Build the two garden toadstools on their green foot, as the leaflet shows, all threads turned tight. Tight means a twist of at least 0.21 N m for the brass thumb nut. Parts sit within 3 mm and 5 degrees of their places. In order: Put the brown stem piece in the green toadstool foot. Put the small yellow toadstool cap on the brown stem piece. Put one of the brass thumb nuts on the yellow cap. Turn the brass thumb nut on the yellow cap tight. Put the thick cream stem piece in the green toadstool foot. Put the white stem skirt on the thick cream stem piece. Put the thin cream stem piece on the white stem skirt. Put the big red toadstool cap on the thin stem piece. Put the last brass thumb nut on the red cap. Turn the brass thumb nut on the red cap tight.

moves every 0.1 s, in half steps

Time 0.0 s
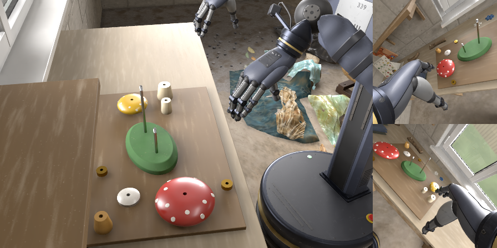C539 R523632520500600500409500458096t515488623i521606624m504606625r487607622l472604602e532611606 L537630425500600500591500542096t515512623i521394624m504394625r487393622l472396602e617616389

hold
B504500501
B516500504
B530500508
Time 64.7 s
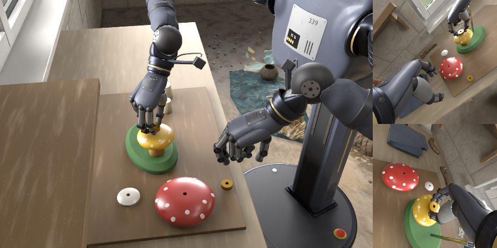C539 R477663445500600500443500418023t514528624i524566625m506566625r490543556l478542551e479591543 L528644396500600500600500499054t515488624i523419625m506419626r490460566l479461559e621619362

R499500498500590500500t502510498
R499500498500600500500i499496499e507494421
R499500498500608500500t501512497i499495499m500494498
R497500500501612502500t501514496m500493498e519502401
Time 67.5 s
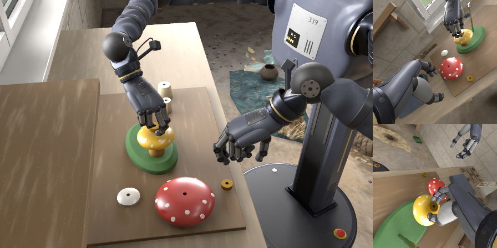C539 R477663445500600500573500432035t514522625i524571625m506571625r490540566l478539560e478609536 L528644396500600500600500499054t515488624i523419625m506419626r490460566l479461559e622619362

R500500500500398500500
R500500500498404501500
R501500502501418502500e523492408
R501500502501440502500t500506500i500496501m500495500
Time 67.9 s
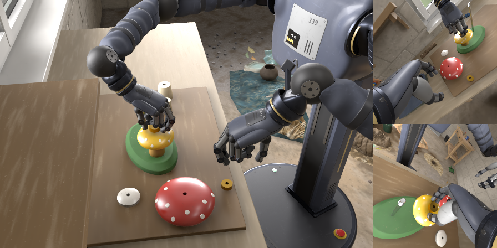C539 R477663444501600500600499491034t515522625i524571625m506571625r490540566l478539560e482610516 L528644395500600500600500499054t515488624i523419625m506419626r490460566l479461559e622619362

hold
R498502501501498502500t500506500i500495500m500495500
R498502501501510502500t501507498i499498499m500499499l501500499
R500500500501526502500t502512496i499496498m500497498r500500497l501500497
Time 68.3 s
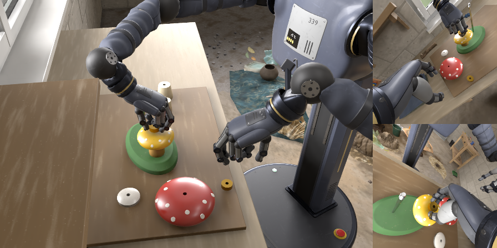C539 R477663444500600500600500492025t514527624i524567625m506567625r490540566l479539559e483610513 L527644395500600500600500499054t515488624i523419625m506419626r490460566l479461559e621619362

R500500500501552502500t502510497
R501500502500576500500t502514497i499495499m499494498r500500497l501500497e478496586
R501498502498596501500t502521494i499491498m499491497r500500497l501500498
R501498502498606501500t503525492i499489497m499489496l501501498
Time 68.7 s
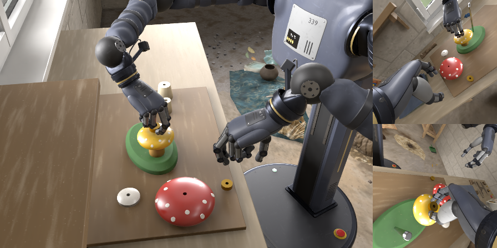C539 R477663445499600501583501444023t514528624i523566625m506566624r490540562l479539556e478609529 L527644395500600500600500499054t515488624i523419625m506419626r490460566l479461559e621619362

R500500500497606500500t504525491i499488497m500488496r500500497l500500498e491476596
R502500499497598500500t504523492l500500498e499448571
R502498499500584500500t504521493i498489497m500490496r500501497l500500498
R502498499500572500500t503518494i498491497m500491497l500501498
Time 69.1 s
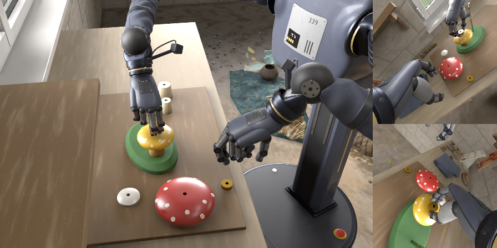C539 R477663445500600501518501402022t514529624i524565625m506565625r490540558l479540553e478600544 L528644396500600500600500499054t515488624i523419625m506419626r490460566l479461559e622619362

R500500500499566498500t503515496i498493498m500493498r500501498l500501498e508438506
R500500500499564498500t503514497i499495499m500494499r500501498e509446498
R500500500500562500500t503508498i499497499m500496499l500501499e505474493
R500500500500564500500r500501499
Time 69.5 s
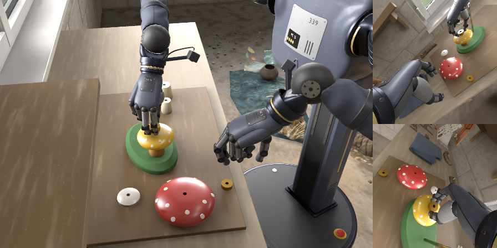C539 R477663445500600500472500404023t514528624i524566625m506566625r490541556l478541551e479590545 L528644395500600500600500499054t515488624i523419625m506419626r490460566l479461559e621619362

R500500500500570500500m500496498r499502499
R500500500500578500500t503510498i499495499m500495498
R500500497500588500500t502514496i499493498m500493497
R500498497500598500500t502517495i498491498m500491497e505496425
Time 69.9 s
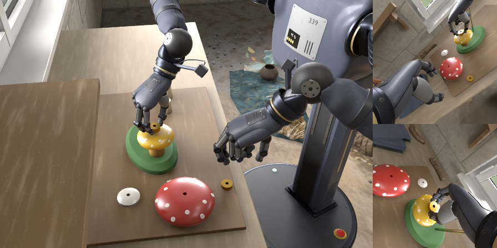C539 R477663445500600500428500431023t514528624i524566625m506566625r490543556l478542551e479589538 L528644396500600500600500499054t515488624i523419625m506419626r490460566l479461559e621619362

R499498498500606500500
R499498498500610500500e518502399
R499498498502610499500i499493498m499493497
R497498500503600500500t503515496i499494498
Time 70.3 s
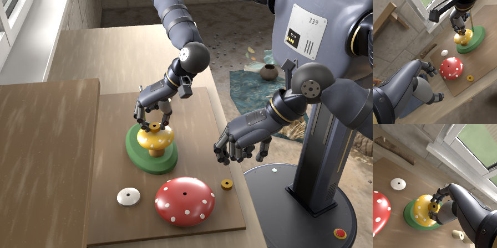C539 R477663444500600499401500513022t513528624i524565625m506565625r490543556l478542551e482590519 L528644395500600500600500499054t515488624i523419625m506419626r490460566l479461559e621619362

R498498501503584500500t503512497i499495499m500495498e522514430
R498498501500550500500t501505499i500498500m501498500
R498498501500516500500t500499500i500501500m501501500
Rt500498500i500502500m500502500
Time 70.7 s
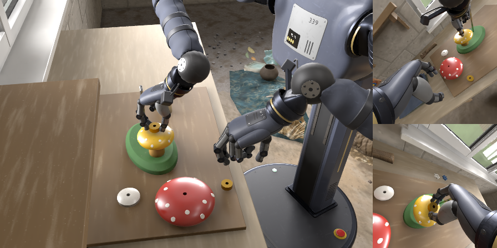C539 R477663445499600500409499541026t513525624i524566625m506566625r490543556l478542551e485592510 L528644395500600500600500499054t515488624i523419625m506419626r490460566l479461559e621619362

Rt501498500i500504500m500503500
Rt501498500i500504500m500504500
hold
R501500502502496499500
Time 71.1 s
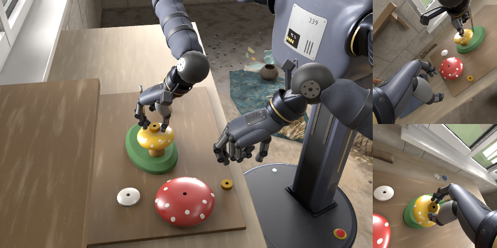C539 R477663444500600500409500541032t514523624i524570625m506570625r490543556l478542551e485592510 L528644395500600500600500499054t515488624i523419625m506419626r490460566l479461559e622619362

R501500502502472499500i500501500m500501500r500498504l501499504
R500500500500444500500t501499500r500499504l500499503
R500500500499422498500i500501500r500498507l501498506e482486562
R501500502499408498500l500500503
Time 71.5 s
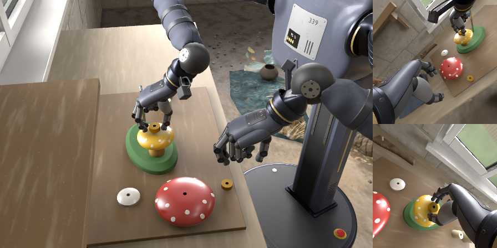C539 R477663444500600500400500505033t515523624i524571625m506571625r490541560l478540555e483590518 L528644395500600500600500499054t515488624i523419625m506419626r490460566l479461559e622619362

R500500503500402500500r500500503l500500503e482490585
R500500500500400500500r500500502l500500502
R500500500499400498500r500500502l501499502e489504584
R501500502499402498500
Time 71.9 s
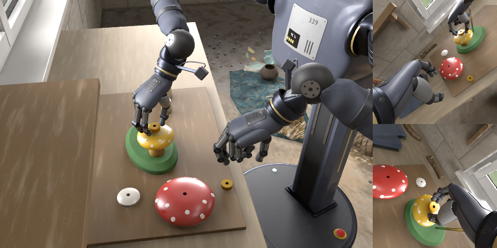C539 R477663445500600501430501429034t515522624i524571625m506571625r490540565l478539559e479589536 L528644395500600500600500499054t515488624i523419625m506419626r490460566l479461559e622619362

R501500502497414500500r500500501e501490551
R498500501499428498500
R497498500499436498500
R499498498499438498500
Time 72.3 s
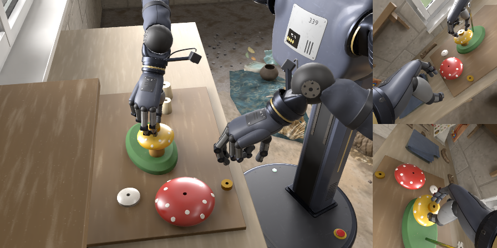C539 R477663445500600501477501403034t515522624i524571625m506571625r490540566l479539559e479588544 L528644395500600500600500499054t515488624i523419625m506419626r490460566l479461559e622619362

R499500498500438500500e492546512
R500500500498438501500e489574509
R500502500500434500500e491594505
R498500501500424500500e495594478
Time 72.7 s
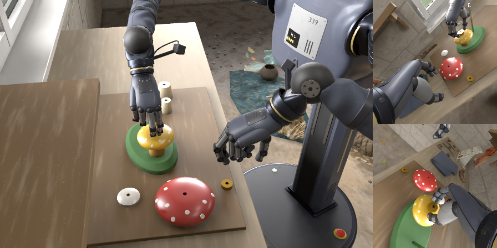C539 R477662444500600501525501403034t515522624i524571625m506571625r490540566l479539559e478603546 L528643396500600500600500499054t515488624i523419625m506419626r490460566l479461559e622619362

R498502501500412500500
R500502500500406500500
R502498499500402500500
R502500499500400500500e514506405
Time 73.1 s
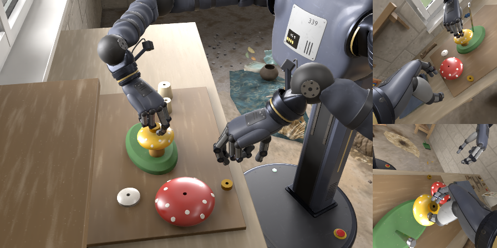C539 R477663445501600500583500444034t515522624i524571625m506571625r490540566l479539559e478614532 L527644395500600500600500499054t515488624i523419625m506419626r490460566l479461559e621619362

R502500499500402500500e521488400
R500500500500414503500
R500500500501434502500t500505500i500496500m500496500
R498500501501466502500
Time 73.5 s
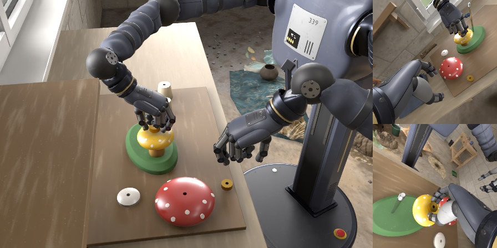C539 R477663444501600500600499497029t515525624i524569625m506569625r490540566l479539559e483612513 L528644395500600500600500499054t515488624i523419625m506419626r490460566l479461559e621619362

R498500501501494502500t500505500i500495500m500496500
R500500503501508502500t500504499i500499500m500499500e496494508
R500500503500520500500t501514496i499495498m500495498r500500498l500500498e492496525
R500500500500546500500t503523492i498490497m499491496r500500497l501500497
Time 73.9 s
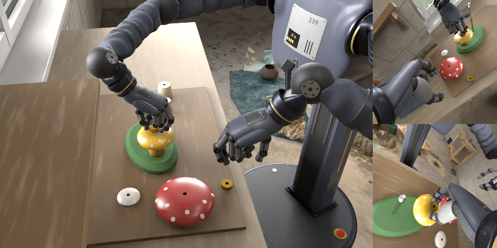C539 R477663444500600500599500486023t514528624i524566625m506566624r490540564l479539558e482612514 L528644395500600500600500499054t515488624i523419625m506419626r490460566l479461559e622619362

R500500500500572500500t504524492i498489497m499489496r500500497
R501500502498592501500t504526491i498487497m499488496r500500497l501501497e478498602
R501500502498604501500i499487496r500500497
R500500500500608500500t503524492m500489496l500500498e490474597
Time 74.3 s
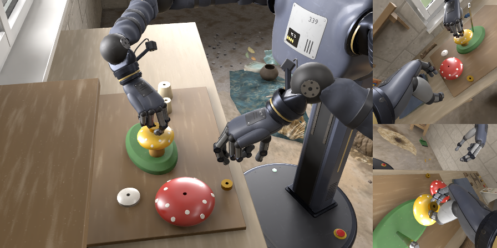C539 R477663445500600500566501425021t515529624i524565625m505565624r490540561l479540555e478611534 L528644396500600500600500499054t515488624i523419625m506419626r490460566l479461559e622619362

R500500500500604500500t502520494i499490497m501491497r500501497l500500498e496454573
R500500500500588500500t502517495i498492498m500493498l500500498
R500500500499576498500t502515496i498494499m500494498r500501497l500501498e503448529
R500500500499570498500t502511497i499495499m500496498
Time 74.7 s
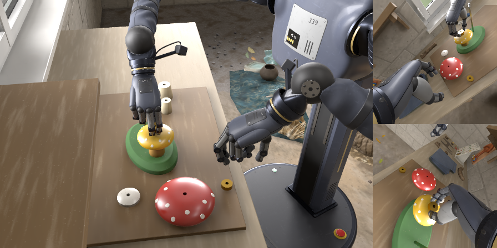C539 R477663445500600500507500400022t514529624i524566625m506565625r490541557l478540552e478601546 L528644396500600500600500499054t515488624i523419625m506419626r490460566l479461559e622619362

R500500500500568500500t502510498i499495499r500501498l500501499
R502500499500566500500t501509498m500496499l500501499e507448489
R500500500500566500500r500501499
R500500500500570500500t502511497r500501499
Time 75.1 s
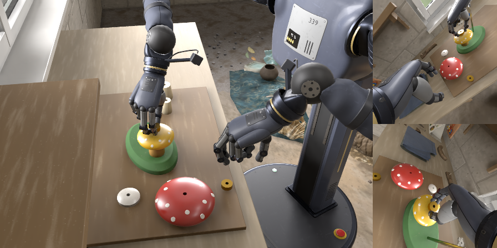C539 R477663445500600500459500409023t514528624i524566625m506566625r490542556l478542551e479591544 L528644395500600500600500499054t515488624i523419625m506419626r490460566l479461559e621619362

R499500498500580500500t502510497m500495498
R499500498500590500500
R499500498500600500500e505494425
R499500498500606500500t502513497i499493498m500494498
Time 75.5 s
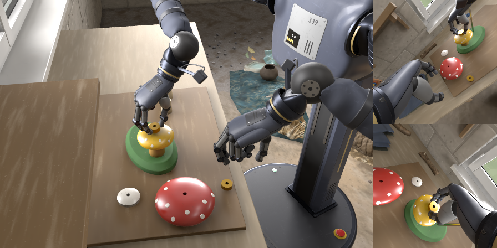C539 R477663445501600500410500457023t514528624i524566625m506565625r490543556l478542551e479591533 L528644396500600500600500499054t515488624i523419625m506419626r490460566l479461559e621619362

R499500498501610502500t502516496e517500402
R500500500500610500500i499493498m500494498
R498500501500598500500
R498500501502578499500t502512497i499495498m500495498e520512437
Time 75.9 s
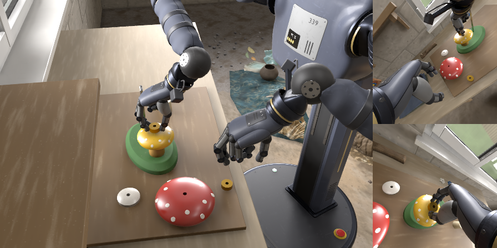C539 R477663444500600499405500530023t514528624i524565625m506565625r490543556l478542551e483593514 L528644395500600500600500499054t515488624i523419625m506419626r490460566l479461559e621619362

R498500501502544499500t501504499i500498499m500498499
R498498501500508500500t500499500i500501500m500501500
R498498501500472500500t500498500i500502500m500502500
R498500501500442500500t500497500i500503500m500503500
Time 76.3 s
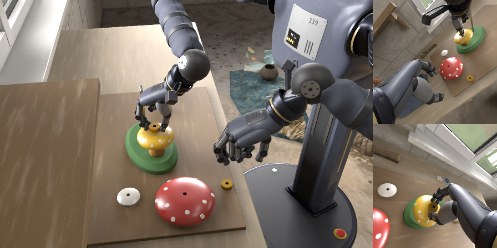C539 R477663444500600500406500533026t514525624i524567625m507567625r490543556l478542551e484593512 L528644395500600500600500499054t515488624i523419625m506419626r490460566l479461559e621619362

R500500500500420500500t500497500i500504500m500504500
R501500502502406499500e482484578
R501500502500400500500m500501500
R501500502499400498500m500501500r500498504l500499504e486496590
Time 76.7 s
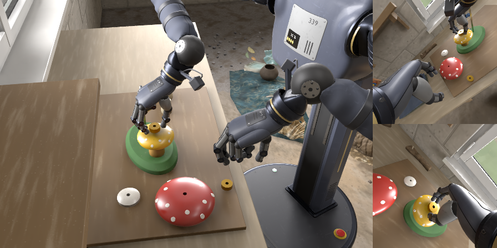C539 R477663445500600501409500458033t514523624i524570625m507570625r490543556l478542551e480591528 L528644395500600500600500499054t515488624i523419625m506419626r490460566l479461559e621619362

R501500502499400498500t501500500r500499503l500499503
R500498500499402498500r500498506l501498506
R500500500499414498500r500499504l501500503e501490548
R500500500499426498500i500501500l500500503
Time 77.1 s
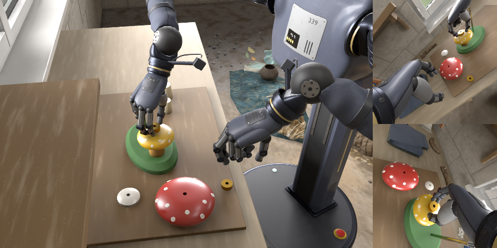C539 R477663445500600501456501410033t515523624i524571625m507571625r490540562l479540557e479590542 L527644396500600500600500499054t515488624i523419625m506419626r490460566l479461559e622619362

R499498498499432498500r500500502l500500502
R499498498497436500500r500500502
R497498500497440500500r500500502
R498502501500440500500r500500502l501500501e491560502
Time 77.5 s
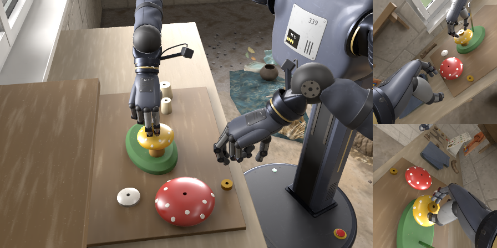C539 R477663444500600500502500400034t515523624i524571625m507571625r490540564l478540559e479594546 L528644396500600500600500499054t515488624i523419625m506419626r490460566l479461559e621619362

R500502500500432500500
R500502500500424500500l500499501
R500500500500418500500
R500500500500410500500
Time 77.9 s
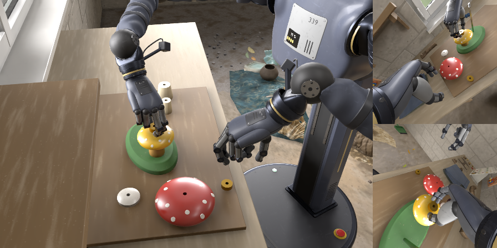C539 R477663445501600501556500417034t515523624i524571625m507571625r490540566l478539560e477607541 L528644396500600500600500499054t515488624i523419625m506419626r490460566l479461559e622619362

R502500499498402501500e506524417
R502500499498400501500
R500500500500404500500
R501500502501414502500e523498408
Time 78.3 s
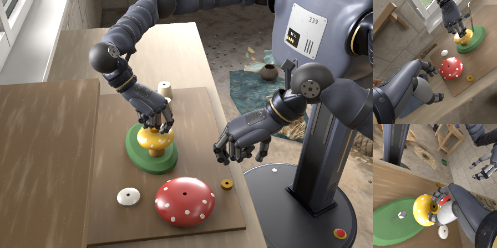C539 R477663444501600499595499468034t515523624i524571625m507571625r490540566l478539560e480611521 L528644395500600500600500499054t515488624i523419625m506419626r490460566l479461559e622619362

R500500500501434502500t500505500i500496500m500496500
R498500501501466502500
R498500501501492502500t500505500m500496500
Rt500499500i500497501m500497501
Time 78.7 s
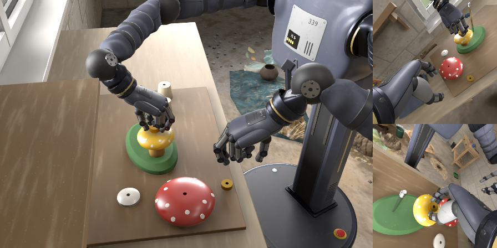C539 R477663445501600500600499498027t515526625i524568625m507567625r490540566l478539560e483611512 L527644395500600500600500499054t515488624i523419625m506419626r490460566l479461559e621620362

Rt501505499i500499500m500499500
Rt502517495i499494498m499494497r500500498l501501498
Rr500500497
Rt502516495m500494497l501501497
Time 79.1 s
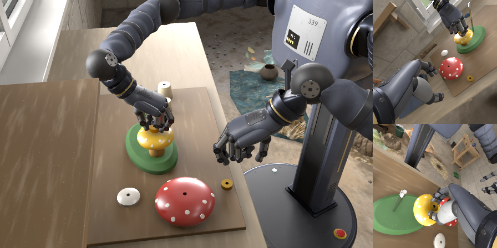C539 R477663445500600500600500497023t515528624i524566625m506566624r490540563l479540558e483610512 L527644395500600500600500499054t515488624i523419625m506419626r490460566l479461559e621620362

Rt502519494i499492498m500492497r500500497
R503498500500504500500t502519494m500491497r500500497l500500498
R503498500500512500500t502520494i499491498m500490497r500500497l500500498
R503500500500534500500t502522493i498490498r500500497l500500498
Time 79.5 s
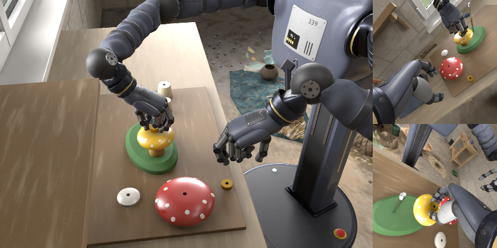C539 R477663444500600500599500490023t515528624i524566625m507566624r491540560l479540555e482611513 L527644395500600500600500499054t515488624i523419625m506419626r490460566l479461559e621620362

R501500502500558500500i498491497l500501498e481498565
R501500502498582501500r500501497l500501498
R500500500498600501500l500501498e480488608
R500500500500606500500t503520494i499492498l500501498
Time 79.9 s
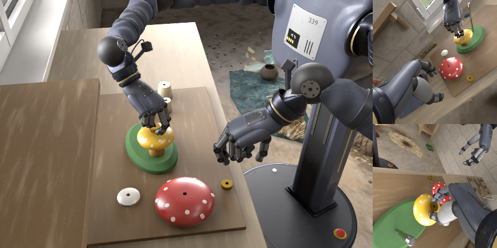C539 R477663445499600500573501432023t514528624i523566625m507566625r491541557l478541552e478609531 L528644396500600500600500499054t515488624i523419625m506419626r490460566l479461559e622619362

R500498500500606500500m499491497r499501499e495464588
R500500500500596500500t503519494i499492498e500446562
R500500500497580500500t502518495i499492498m499492497r499502499
R500500500497568500500t502517495e507440520
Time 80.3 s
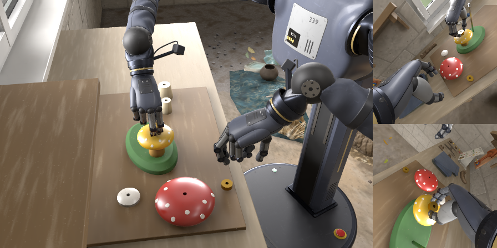C539 R477663445500600500515500401023t515529624i524566625m506566625r490543556l478542551e478600545 L528644396500600500600500499054t515488624i523419625m506419626r490460566l479461559e622619362

R499500498500564500500i499493498m500492497
R499500498502564499500t501516495e506458492
R500500500500564500500e502486493
R500500500500564500500
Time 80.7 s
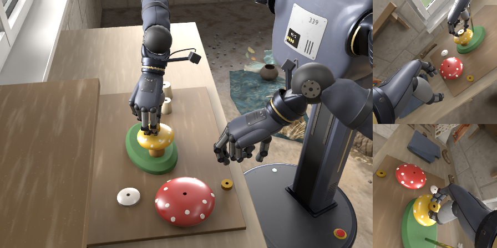C539 R477663445500600501468500405023t515529624i524566625m506566625r490543556l478542551e479591545 L528644395500600500600500499054t515488624i523419625m506419626r490460566l479461559e622619362

R499500498500572500500
R499498498500582500500
R499498498500590500500t501517495i499492498e504494442
R499500498500600500500
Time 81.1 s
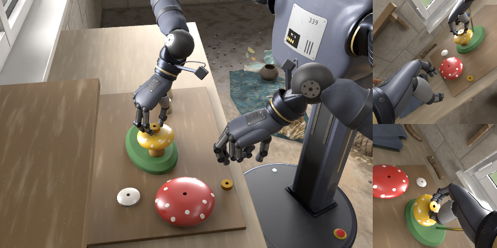C539 R477663445501600500418501442023t515528624i524566625m506566625r490543556l478542551e479590536 L528644395500600500600500499054t515488624i523419625m506419626r490460566l479461559e622619362

R497498500500608500500e513496409
R497498500500612500500
R497500500501608502500e521512407
R498500501501594502500
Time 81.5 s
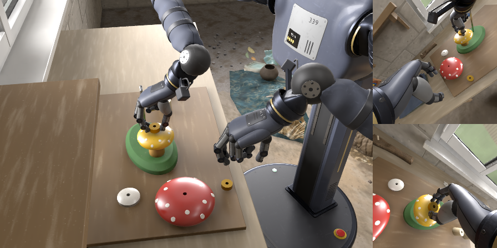C539 R477663444500600500402500518023t514528624i524566625m506565625r490543556l478542551e483591517 L528644395500600500600500499054t515488624i523419625m506419626r490460566l479461559e622619362

R498498501500574500500t501512497i499496499m500495498
R498498501502538499500t500503500i500499500m500499500e511504470
R498498501502500499500t500499500i500501500m500501500
R500498503500464500500t500498500i500503500m500502500
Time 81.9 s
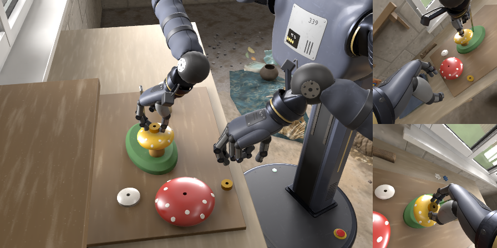C539 R477663444500600500407500536026t514526625i524567625m506567625r490543556l478542551e485593510 L528644395500600500600500499054t515488624i523419625m506419626r490460566l479461559e621619362

R500500503499436498500t500498500i500504500m500504500
R500502500499416498500t500498500i500503500e481484568
R500500500500406500500i500501500
R501498502500402500500i500499500e484492587
